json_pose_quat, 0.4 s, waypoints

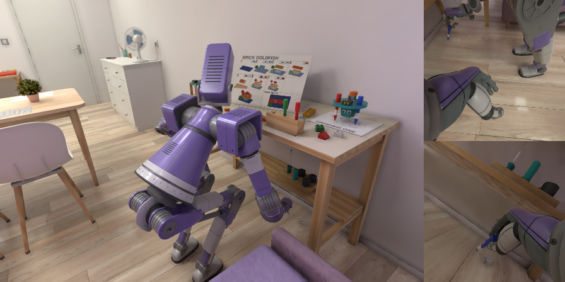R 550 -227 156, 53 4 -85, 85 -1 53, 11, tips 15 35 124, 24 61 125, 6 60 125, -10 43 56. L 291 285 267, -52 27 -81, -18 89 41, 40, tips 15 -19 124, 24 -74 126, 6 -74 125, -10 -40 66. Base. Camera -519 -750 1168, 61 66 -43, 71 -70 -6
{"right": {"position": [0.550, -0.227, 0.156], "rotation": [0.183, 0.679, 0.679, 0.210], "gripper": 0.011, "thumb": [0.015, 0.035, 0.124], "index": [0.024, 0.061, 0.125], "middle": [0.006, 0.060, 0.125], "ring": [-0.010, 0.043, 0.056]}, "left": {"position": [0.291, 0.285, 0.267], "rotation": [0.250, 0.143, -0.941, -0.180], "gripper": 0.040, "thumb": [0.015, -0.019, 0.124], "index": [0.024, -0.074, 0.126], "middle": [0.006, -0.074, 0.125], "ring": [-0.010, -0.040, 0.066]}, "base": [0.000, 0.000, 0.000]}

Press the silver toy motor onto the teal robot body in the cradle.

{"right": {"position": [0.577, -0.232, 0.144], "rotation": [0.186, 0.696, 0.681, 0.131], "gripper": 0.000, "thumb": [0.017, 0.053, 0.118], "index": [0.023, 0.052, 0.122], "middle": [0.006, 0.051, 0.121]}}
